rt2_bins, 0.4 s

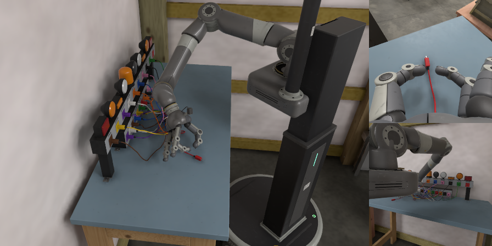R 146 466 893, -78 3 -63, -9 98 16, 21, tips 0 -23 158, 30 125 157, 0 21 160, -30 124 157. Base. Camera -620 1119 1778, 63 -50 -60, -62 -78 0

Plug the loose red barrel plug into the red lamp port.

0 118 128 108 129 124 130 220 128 128 128 128 128 128 128 128 128 128 128 128 128 128 128
